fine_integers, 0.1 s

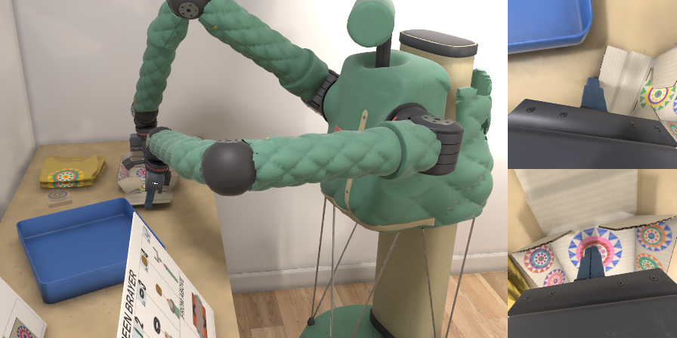R 581 -537 14, 0 0 -100, -95 31 0, 0. L 661 -269 24, 21 -19 -96, -29 -95 12, 0. Base. Camera 1041 1260 825, -39 -82 -41, -90 43 0
58142,-53725,1395,-18506,25382,-86,0,66096,-26879,2426,29359,-4149,3481,0,0,0,0

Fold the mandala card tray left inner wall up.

58159,-53604,895,-18504,25381,-70,500,65765,-27986,4055,28425,-3929,2843,0,-1,7,1
